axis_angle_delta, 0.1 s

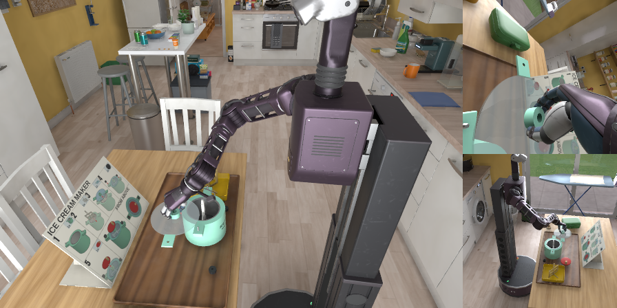R 492 -30 208, 27 -27 -92, 72 70 0, 29, tips 13 17 104, 20 60 106, 5 59 106, -8 36 47, -18 35 43. Base. Camera 164 677 956, 14 -82 -56, -99 -16 -2

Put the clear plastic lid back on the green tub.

position: -2.9 -4.4 0.7; rotation: -0.21 0.46 -0.86 0.4; gripper: 1.4; thumb: 0.1 1.6 -0.4; index: -0.1 -0.9 -0.2; middle: 0.1 -0.8 -0.3; ring: 0.0 0.0 0.0; little: 0.0 0.0 0.0
base: 0.0 0.0 0.0
